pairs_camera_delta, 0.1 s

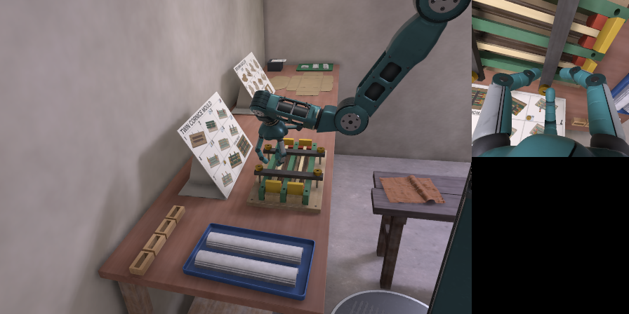R 135 8 1187, 7 88 47, -53 43 -73, 37, tips 0 -27 152, 23 13 152, -23 13 152. Base. Camera 701, -8 -88 -47

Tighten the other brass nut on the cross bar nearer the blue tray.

position x=+18 y=-1 z=-6 rotation rx=-0.7 ry=-8.3 rz=-4.5 grip=+1 thumb thumb_x=+0 thumb_y=+0 thumb_z=+1 index index_x=+1 index_y=+0 index_z=+0 middle middle_x=-1 middle_y=+0 middle_z=+0 | base forward=+0 left=+0 turn_left=+0.0
